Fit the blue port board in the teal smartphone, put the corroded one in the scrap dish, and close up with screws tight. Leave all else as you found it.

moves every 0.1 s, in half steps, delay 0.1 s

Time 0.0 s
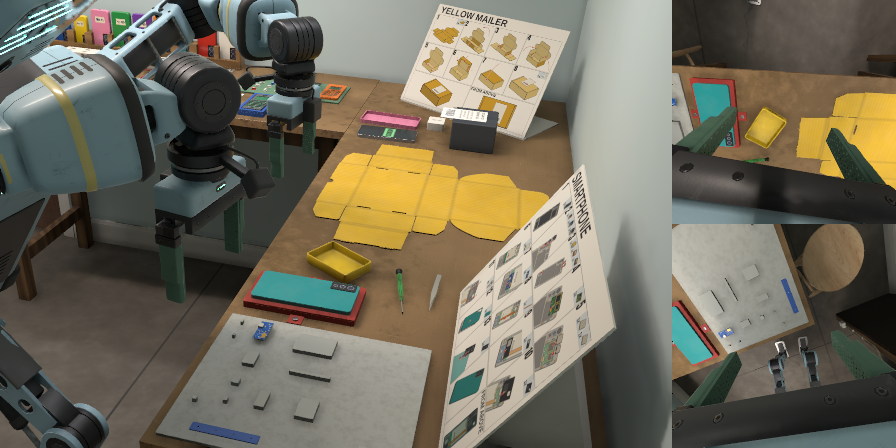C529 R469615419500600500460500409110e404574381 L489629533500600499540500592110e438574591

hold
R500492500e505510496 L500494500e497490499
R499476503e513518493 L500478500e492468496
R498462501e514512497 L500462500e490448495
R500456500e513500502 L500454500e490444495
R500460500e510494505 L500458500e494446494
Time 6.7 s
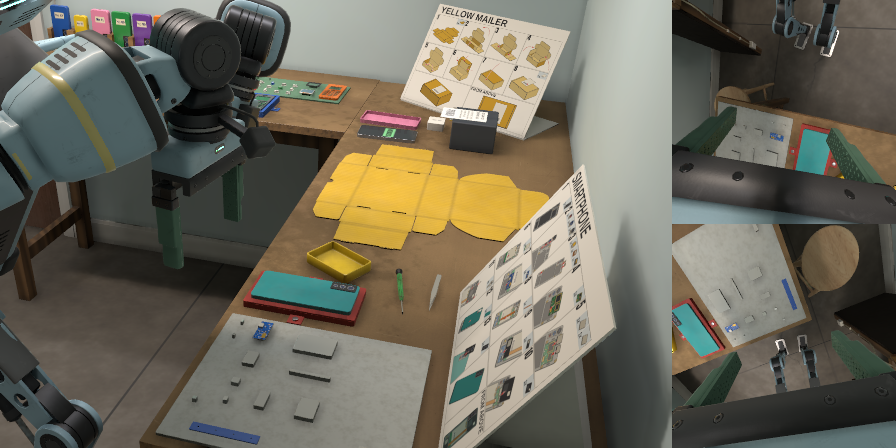C529 R469604419499600500460500409110e408577381 L460617488477594477532530590110e460586575

L537502532523504475500
L531500527520504478500
L527498522517504483500
L521496518514502486500
L515496514509502490500
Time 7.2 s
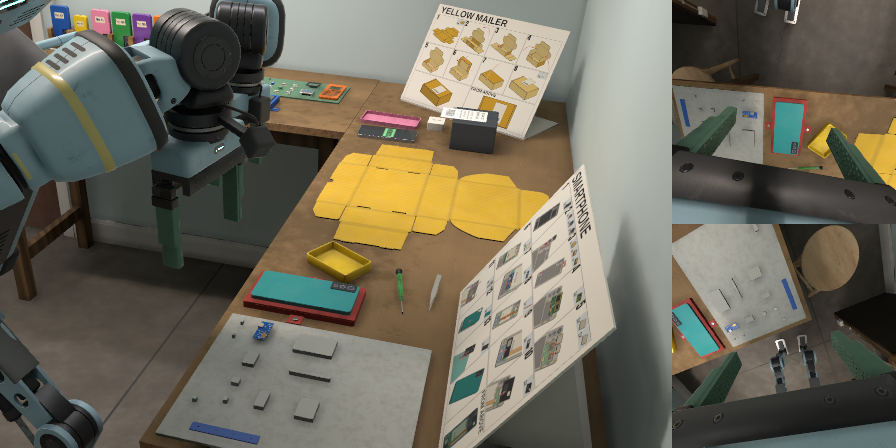C529 R469604419499600500460500409110e408577381 L469617495496600496540505592110e461582572

L510496509506502494500
L506498504503500497500
hold
hold
hold
B501502501
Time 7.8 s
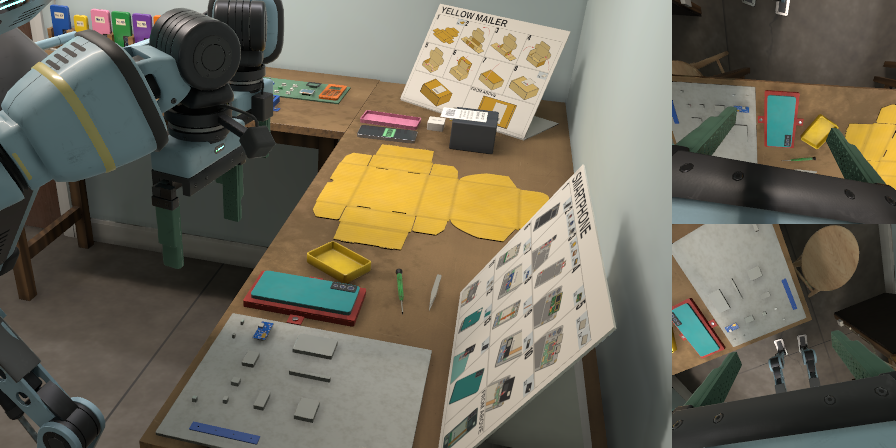C529 R469604419499600500460500409110e408577381 L471616497500600500540500591110e461581572

B504507504
B508514508
B511520512
B513525515
B515529517
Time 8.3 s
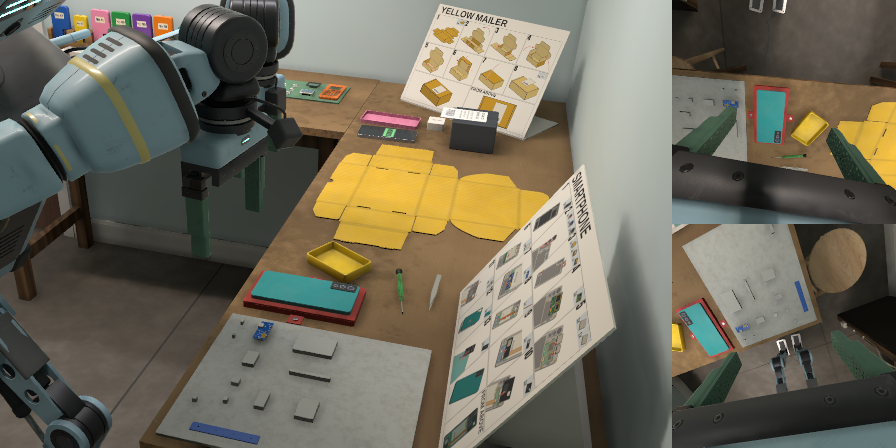C529 R476604427500600500462500407110e415577386 L476616505500600500538500593110e464581578

B517532519
B518534520
B518535521
B518535520
L498500501 B518534519
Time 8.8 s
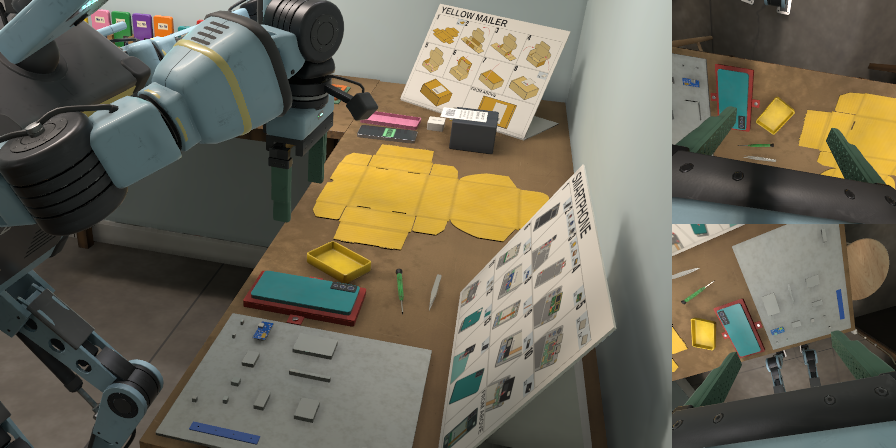C529 R496604450499600500469500405110e438577404 L490617528500600500531500595110e472581599

B517531518
B515527517
B512523514
B509518510
B506512507
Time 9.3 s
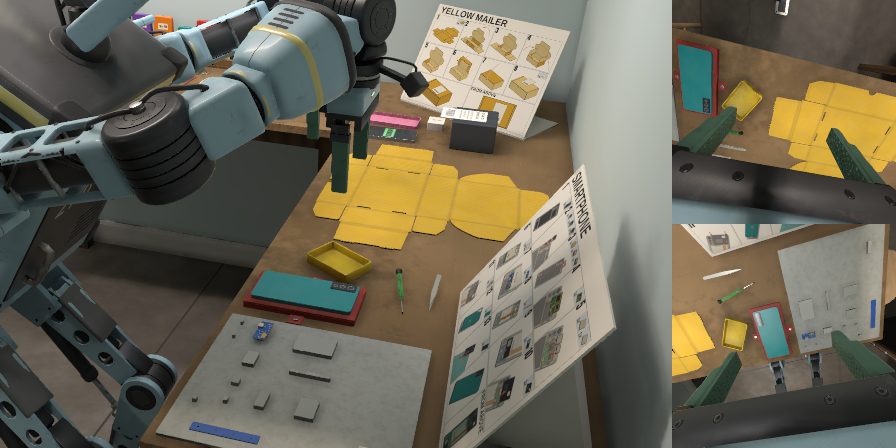C529 R512604471499600500475500403110e457577422 L501617548500600500525500597110e478581619

hold
hold
hold
hold
hold
